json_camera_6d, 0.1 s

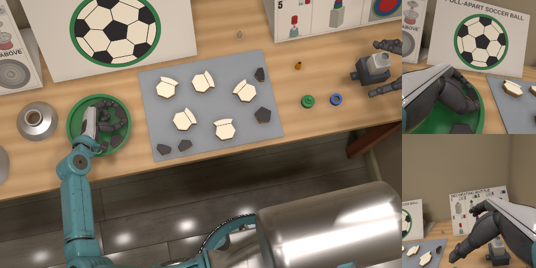R 407 -151 1154, -78 -5 62, 15 -98 12, 96, tips 15 -12 123, 21 106 124, 4 106 125. L -229 -58 1385, 68 -23 70, 50 84 -20, 22, tips 15 -21 124, 15 -71 125, 6 -44 67. Base. Camera 1352, 0 -25 -97
{"right": {"position": [0.407, -0.151, 1.154], "rotation": [-0.607, -0.185, -0.773, 0.153, -0.982, 0.115], "gripper": 0.096, "thumb": [0.015, -0.012, 0.123], "index": [0.021, 0.106, 0.124], "middle": [0.004, 0.106, 0.125]}, "left": {"position": [-0.229, -0.058, 1.385], "rotation": [0.538, -0.486, -0.689, 0.498, 0.843, -0.205], "gripper": 0.022, "thumb": [0.015, -0.021, 0.124], "index": [0.015, -0.071, 0.125], "middle": [0.006, -0.044, 0.067]}, "base": [0.000, 0.000, 0.000]}

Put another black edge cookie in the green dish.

{"right": {"position": [0.407, -0.151, 1.154], "rotation": [-0.607, -0.185, -0.773, 0.153, -0.982, 0.115], "gripper": 0.096, "thumb": [0.015, -0.012, 0.123], "index": [0.021, 0.106, 0.124], "middle": [0.004, 0.106, 0.125]}, "left": {"position": [-0.229, -0.058, 1.384], "rotation": [0.538, -0.486, -0.689, 0.498, 0.843, -0.205], "gripper": 0.007, "thumb": [0.015, -0.023, 0.124], "index": [0.015, -0.069, 0.125], "middle": [0.007, -0.044, 0.067]}, "base": [0.000, 0.000, 0.000]}
